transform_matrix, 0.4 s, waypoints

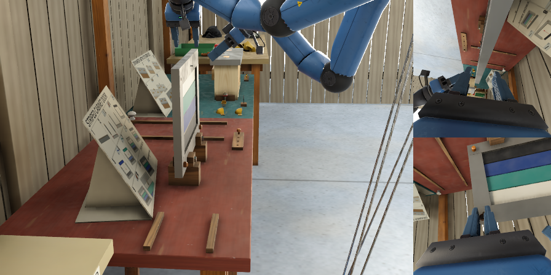R 547 -439 340, 77 -1 -64, 1 100 0, 15. L 612 -263 406, 0 -58 -82, 100 -1 1, 48. Base. Camera 431 1147 555, 8 -95 -30, -100 -8 -1
right matrix: -0.642 0.015 0.767 0.547 0.009 1.000 -0.012 -0.439 -0.767 -0.001 -0.642 0.340; gripper: 0.015
left matrix: 0.009 1.000 0.002 0.612 0.817 -0.006 -0.577 -0.263 -0.577 0.007 -0.817 0.406; gripper: 0.048
base: 0.000 0.000 0.000

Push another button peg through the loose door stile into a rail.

right matrix: -0.642 0.015 0.766 0.553 0.009 1.000 -0.012 -0.440 -0.766 0.000 -0.642 0.330; gripper: 0.000
left matrix: 0.009 1.000 0.002 0.612 0.817 -0.006 -0.577 -0.263 -0.576 0.006 -0.817 0.406
